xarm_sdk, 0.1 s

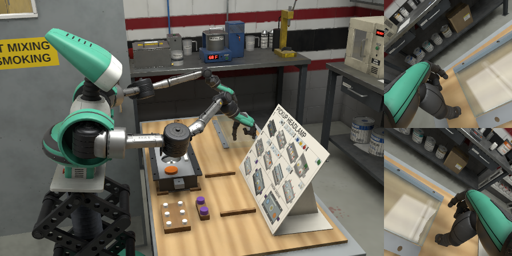R 678 62 73, 1 8 -100, 100 -5 0, 46, tips 15 5 125, 15 89 126, 6 44 75, -10 40 66, -21 39 60. L 695 422 75, 1 -8 -100, -100 5 -1, 47, tips 15 -4 124, 15 -89 125, 6 -43 74, -10 -40 66, -21 -39 60. Base. Camera 226 -1377 773, 14 91 -40, 99 -17 -3
right.set_servo_cartesian([678.2, 62.4, 73.1, 179.9, -4.8, 87.0])
right.set_gripper_position(410)
right.move_thumb(15.1, 5.0, 124.7)
right.move_index(15.0, 88.8, 125.6)
right.move_middle(5.9, 43.8, 74.6)
right.move_ring(-9.9, 40.2, 66.4)
right.move_little(-20.8, 38.8, 59.5)
left.set_servo_cartesian([695.4, 422.1, 75.1, -179.4, -4.3, -92.9])
left.set_gripper_position(418)
left.move_thumb(15.3, -4.0, 124.2)
left.move_index(15.2, -89.4, 125.4)
left.move_middle(5.7, -43.2, 73.8)
left.move_ring(-9.8, -40.0, 65.7)
left.move_little(-21.5, -39.0, 60.0)
base.move(0.0, 0.0, 0.0)

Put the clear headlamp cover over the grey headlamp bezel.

right.set_servo_cartesian([678.5, 65.5, 65.6, 179.9, -4.8, 87.0])
right.set_gripper_position(411)
right.move_thumb(15.1, 4.7, 124.7)
right.move_index(15.0, 88.9, 125.6)
right.move_middle(6.0, 43.8, 74.7)
right.move_ring(-9.9, 40.2, 66.6)
right.move_little(-20.8, 38.9, 58.7)
left.set_servo_cartesian([696.7, 417.2, 68.6, -179.5, -4.1, -93.0])
left.set_gripper_position(421)
left.move_thumb(15.2, -3.9, 124.1)
left.move_index(15.2, -89.6, 125.2)
left.move_middle(6.2, -43.2, 73.9)
left.move_ring(-9.8, -40.0, 65.5)
left.move_little(-21.2, -38.2, 59.6)
base.move(0.1, 0.1, 0.0)
